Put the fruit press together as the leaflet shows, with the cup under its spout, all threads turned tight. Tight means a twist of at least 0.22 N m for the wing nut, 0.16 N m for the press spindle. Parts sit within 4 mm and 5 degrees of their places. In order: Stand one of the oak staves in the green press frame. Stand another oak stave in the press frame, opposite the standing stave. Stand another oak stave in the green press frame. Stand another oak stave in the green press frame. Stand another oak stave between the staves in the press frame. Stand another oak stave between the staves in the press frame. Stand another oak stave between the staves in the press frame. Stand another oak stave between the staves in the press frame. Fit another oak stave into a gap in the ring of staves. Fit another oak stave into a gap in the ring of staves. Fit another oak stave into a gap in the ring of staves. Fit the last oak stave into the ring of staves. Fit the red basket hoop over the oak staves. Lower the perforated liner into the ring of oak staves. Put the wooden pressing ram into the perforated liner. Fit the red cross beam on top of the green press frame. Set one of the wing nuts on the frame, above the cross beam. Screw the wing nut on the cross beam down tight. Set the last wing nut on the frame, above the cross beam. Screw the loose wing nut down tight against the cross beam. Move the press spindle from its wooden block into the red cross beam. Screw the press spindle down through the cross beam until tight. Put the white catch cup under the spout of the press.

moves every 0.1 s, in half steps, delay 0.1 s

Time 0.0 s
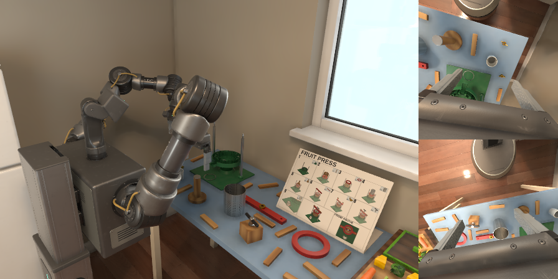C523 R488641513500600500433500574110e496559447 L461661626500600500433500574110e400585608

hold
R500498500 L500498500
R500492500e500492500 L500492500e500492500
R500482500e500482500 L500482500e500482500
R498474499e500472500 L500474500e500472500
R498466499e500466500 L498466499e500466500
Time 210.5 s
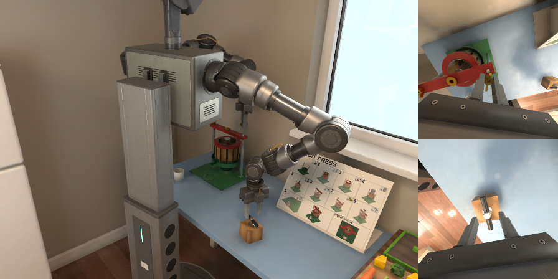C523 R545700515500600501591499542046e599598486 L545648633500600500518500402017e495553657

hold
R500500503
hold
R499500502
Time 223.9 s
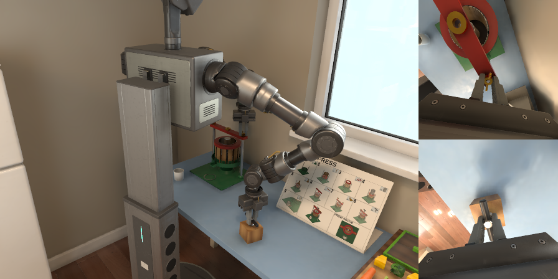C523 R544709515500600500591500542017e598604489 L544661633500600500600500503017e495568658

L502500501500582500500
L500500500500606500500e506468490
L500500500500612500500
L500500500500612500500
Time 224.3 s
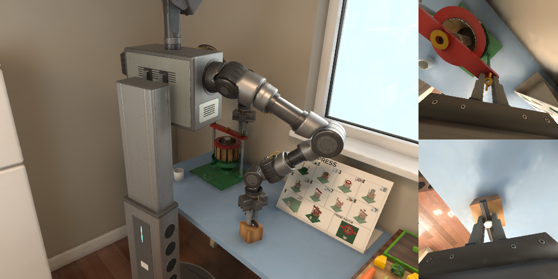C523 R544709515500600500591500542017e598604489 L544661633500600500591500458017e495565657

L500500500500612500500
L500500500500610500500e504486493
L500500500500612500500e500500500
L500500500500610500500
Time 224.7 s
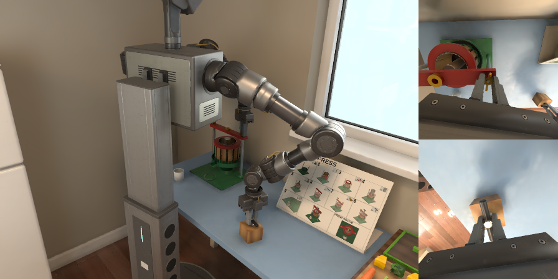C523 R544709515500600500591500542017e598604490 L544661633500600500535500406017e497559655

L500500500500612500500e501496498
L500500500500612500500e501498498
L500500500500606500500e500504500
L500500500500570500500
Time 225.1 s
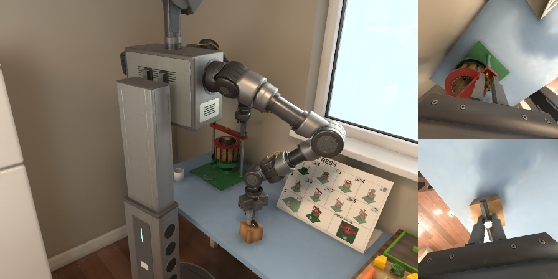C523 R544709515500600500591500542017e598604490 L545661633500600500453500412016e497559655

hold
L500500500500508500500
hold
hold
R500472500 L500500500500504500528
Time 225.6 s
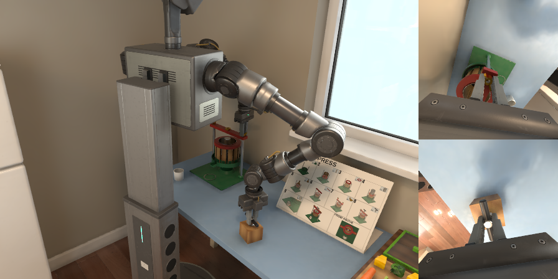C523 R544709515500600500591500542017e598604490 L544661633500600500436500423016e497559655

R500444500
R502418501
R505414504
R514434512499502504500
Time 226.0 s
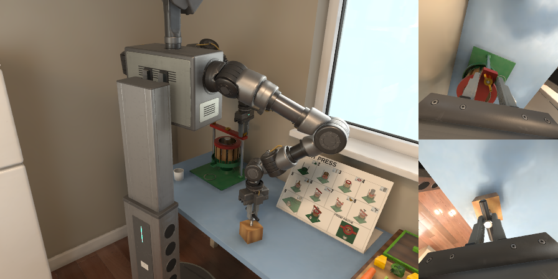C523 R545697515500600500591500542017e600595485 L545661632500600500434500424044e497559655

R527470518495504512500 L499496502
R544524522489508519500 L500482503
R559564529484510525500 L500466503
R565582544483512530500 L492460501
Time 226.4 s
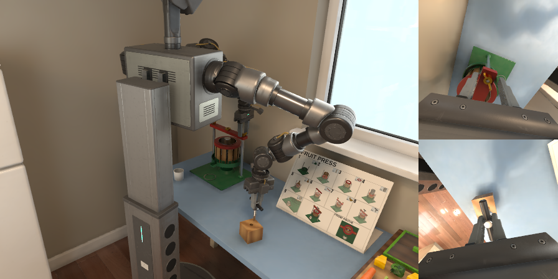C523 R551695519491599496592510539017e605590492 L544658633500600500434500425044e496556655

R497500497500500500500 L500502500
hold
hold
hold
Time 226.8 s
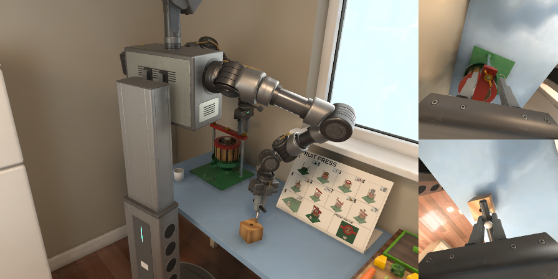C523 R551695519488599495592513538017e605590492 L544658633500600500434500425044e496557655

hold
R500470503 L497484500
R503442505502498501500 L493468499
R524430515502490507500 L486466498500496500500
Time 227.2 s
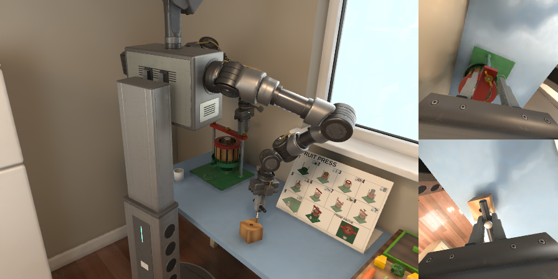C523 R552692520488599495592513538017e605587490 L545656633500600500434500425044e496554656

R546440529504480514500 L476478501497490500500
R575456550509470521500 L460490500496480502500
R591468569512462526500 L441496502495472503500
R574466592512464526500 L421498501492464504500
